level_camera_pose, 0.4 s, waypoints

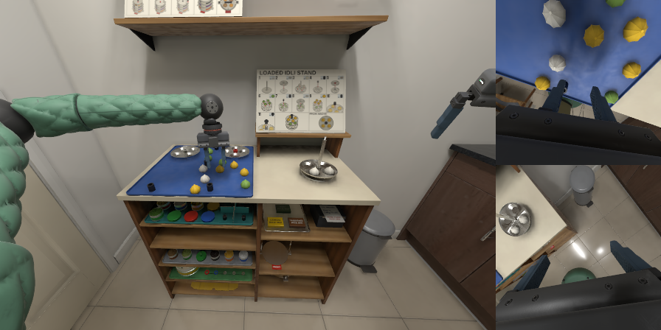R 469 116 323, 16 94 30, 88 0 -47, 110. L -123 312 558, 3 99 -15, 99 0 17, 46. Base. Camera 397, 0 49 87, 100 0 0
R617529331516594530588500453110 L469578389503599485599500517046 B500500500

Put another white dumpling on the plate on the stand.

L455584390502598482600499508046
